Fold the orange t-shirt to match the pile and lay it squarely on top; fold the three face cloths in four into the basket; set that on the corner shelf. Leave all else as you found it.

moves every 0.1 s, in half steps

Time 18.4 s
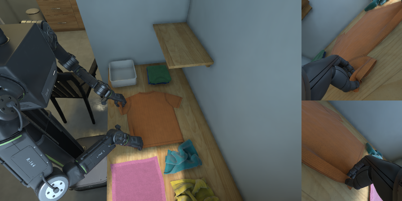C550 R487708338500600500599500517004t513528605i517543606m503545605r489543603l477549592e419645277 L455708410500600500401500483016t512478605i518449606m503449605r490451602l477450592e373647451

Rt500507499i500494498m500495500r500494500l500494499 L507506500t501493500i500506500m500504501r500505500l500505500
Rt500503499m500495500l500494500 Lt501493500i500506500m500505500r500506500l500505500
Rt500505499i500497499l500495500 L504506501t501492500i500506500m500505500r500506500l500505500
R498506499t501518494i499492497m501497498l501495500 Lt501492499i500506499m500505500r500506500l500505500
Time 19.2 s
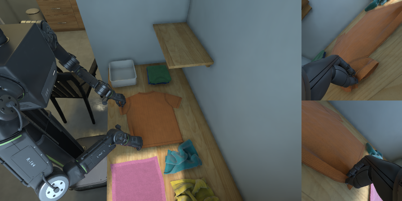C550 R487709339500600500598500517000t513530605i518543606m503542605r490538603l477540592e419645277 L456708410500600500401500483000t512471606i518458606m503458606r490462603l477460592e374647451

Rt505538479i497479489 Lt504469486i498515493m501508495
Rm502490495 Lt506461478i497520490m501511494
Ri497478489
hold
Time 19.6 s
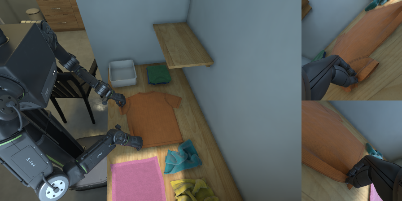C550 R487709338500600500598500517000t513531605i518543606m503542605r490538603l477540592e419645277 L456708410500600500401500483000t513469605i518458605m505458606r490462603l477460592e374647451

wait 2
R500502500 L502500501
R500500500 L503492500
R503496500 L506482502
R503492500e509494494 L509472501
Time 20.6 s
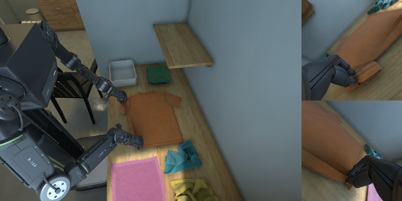C550 R489706339500600500599500517000t513531605i518543606m503542606r490538603l477540592e421644276 L460700410500600500402500483000t512468605i518458605m505458606r490462603l477460592e377646452

R513478502 L547448509
R516478502 L555450510
R518480503 L560454509
R518482503 L566460511e558494502
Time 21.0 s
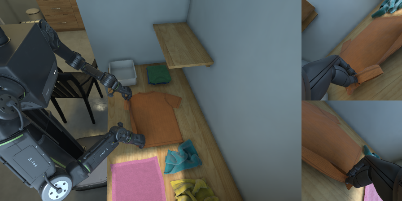C550 R492702339500600500599500517000t513531605i518543606m503542606r490538603l477540592e423643276 L469691412500600500402500483000t512468605i518458605m505458606r490462603l477460592e384646453

R519484504 L568468512
R519486504 L571478514
R521490505 L571486514
R519492504 L571494514
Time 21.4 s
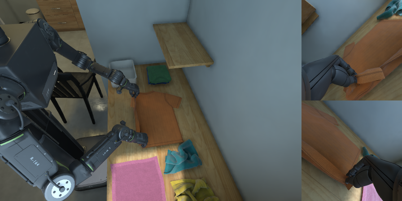C550 R495700340500600500598500517000t513531605i518543606m503542606r490538603l477540592e426642277 L482687414499600500402500483000t512468605i518458605m505458606r490462603l477460592e395645452

R519496504 L570502513
R519498504 L568510512
R518502503 L563520511
R516504502 L559528510
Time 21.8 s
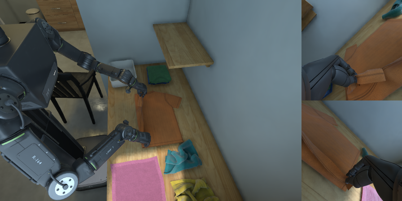C550 R499700340500600500598500517000t513531605i518543606m503542606r490538603l477540592e428642279 L494689416499600500402499483000t512468605i518458605m505458606r490462603l477460592e404644448

R515506503 L552536510
R513510502 L546540508
R510512503 L537542507
R507512500 L528542505
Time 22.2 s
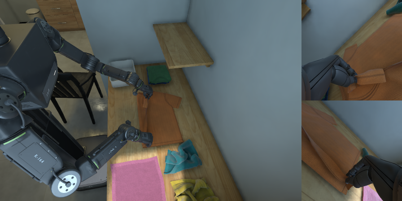C550 R502702341500600500599500517000t513531605i518543606m503542606r490538603l477540592e429643281 L503696418499600500402499483000t512468605i518458605m505458606r490462603l477460592e411643444

R504510501 L519536504
R502508501 L512532504
R502506501 L508526503
R500504500 L506518502
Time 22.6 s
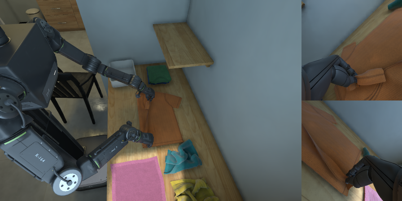C550 R503703341500600500598500517000t513531605i518543606m503542606r490538603l477540592e430643282 L506701418499600500402499483000t512468605i518458605m505458606r490462603l477460592e414643440

L503510500
hold
R497500500
hold
hold
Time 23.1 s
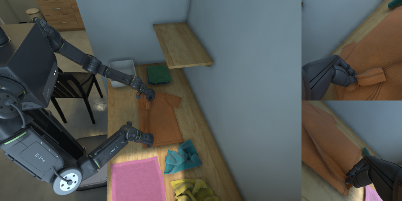C550 R503704341500600500599500517000t513531605i518543606m503542606r490538603l477540592e430643282 L507703418500600500402500483000t512468605i518458605m505458606r490462603l477460592e414643440

hold
R498500499t504537480 L497500500t505464480
R498502499t503526487i498487494m501497497r499506501l498506501 L497502500t503476488i498509496m499502497r499493501l498494501
R500504500t500503497i499507500m500510499r499516501l497517502 L499504502t501500498i499490501m499491499r498481501l497481502
R500504500t499486499i499517500m500520500r499525501l499522500 L500506500t500520500i500477500m499476500r500474500l499475501
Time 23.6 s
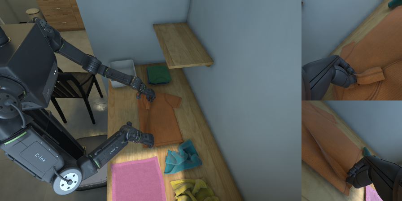C550 R503704341500600500599500517002t513533603i518547606m503548605r488549604l474551593e430643282 L507704419500600500402500483002t512467604i517452606m504452605r488450604l474448594e414643439

R502504501t499481500i499519499m500517500r500516499 L500506500t501525500i500478499m500477500r501478499
R502506501t499482501i500515499m500513500r501507498 L502506501i500482498l502490499
R502506501t500492500i500506499r501504499l502506499 L502506501t500509499i500492499r501494499l502494498
R504504501t500498500m500502500 L504504501t500502500i500498500l502496499
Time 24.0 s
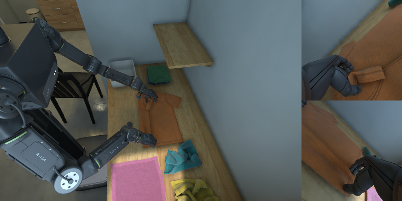C550 R503706341500600500598500517037t512514604i517564605m503564605r489562602l476564592e430643283 L508705419500600500402500483046t513490604i517432605m504432605r490432602l476432592e415643439

R509502501 L509502501l501497499
R513500502 L512502504
R517500504 L518500503
R521500505 L522500504
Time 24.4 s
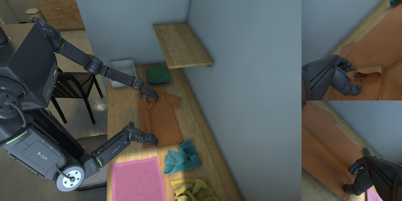C550 R506706342500600500598500517037t512514604i517564605m503564605r489564602l477566591e431643285 L510706419500600500401500483045t513490604i517432605m504432605r490431602l477430592e417643437

R525498506 L525498503
R526498504 L525498506
R528498505 L530496507
R531498508 L533498506
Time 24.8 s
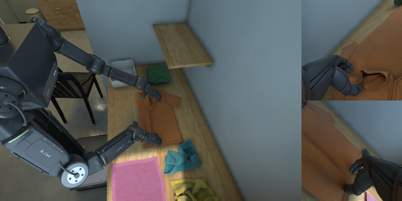C550 R511706342500600500599500517037t512514604i517564605m503564605r489564602l477566591e434643288 L516706420500600500401500483045t513490604i517432605m504432605r490431602l477430592e422640435

R533496509 L534496507
R536494508 L535494506
R533492509 L534494507
R531490508 L534490504
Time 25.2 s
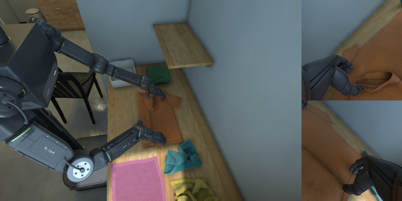C550 R518705344500600500598500517037t512514604i517564605m503564605r489564602l477566591e439641292 L522705421500600500401500483045t513490604i517432605m504432605r490431602l477430592e428636431

R527484507 L529482504
R524474507 L528474503
R518466506 L522466504
R514460505e521484498 L519460504
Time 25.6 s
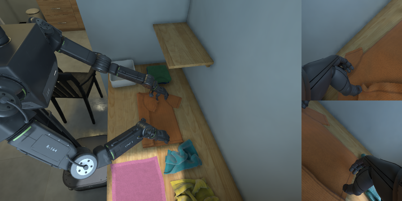C550 R522701345500600500598500517037t512514604i517564605m503564605r489564602l477566591e442640294 L527701422500600500402500483045t513490604i517432605m504432605r490431602l477430592e434632429

R510460503 L513458502
R508462503 L512462501
R505468503 L507468500
R503476502 L504476501
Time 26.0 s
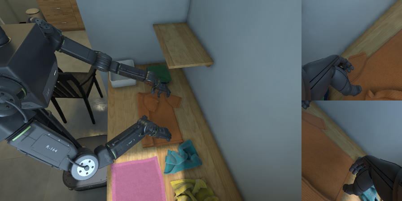C550 R524695346500600500599500517037t512514604i517564605m503564605r489564602l477566591e444637292 L530695422500600500402500483045t513490604i517432605m504432605r490431602l477430592e435630430

R502484501 L502484501
hold
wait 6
L496496499
hold
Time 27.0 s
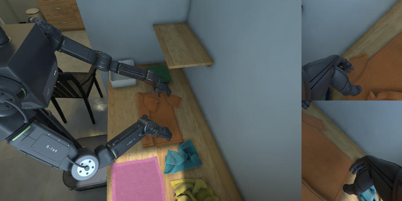C550 R524694346500600500598500517037t512514604i517564605m503564605r489564602l477566591e445637292 L530694422500600500402500483045t513490604i517432605m504432605r490431602l477430592e435630430

hold
hold
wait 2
Re504506501 Le504502508
Re504512498 Le502510511
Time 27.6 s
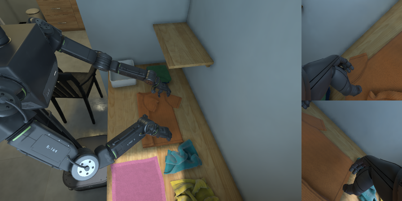C550 R524694346500600500599500517037t512514604i517564605m503564605r489564602l477566591e445637292 L530694422500600500402500483045t513490604i517432605m504432605r490431602l477430592e435630431

R498496499e506518495 L497496500e500520514
Re506522495 Le499526512
Re507526493 L497496500e498532513
Re507530493 Le498536513
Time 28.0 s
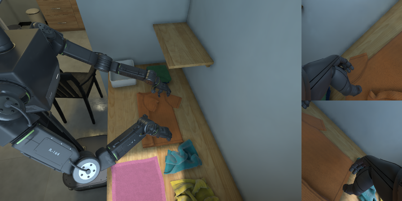C550 R524694346500600500599500517037t512514604i517564605m503564605r489564602l477566591e445641290 L530694422500600500402500483045t513490604i517432605m504432605r490431602l477430592e434635434

Re509532491 Le500538514
Re510536493 Le500540514
Re510538493 Le501542516
Re512538494 Le502544514
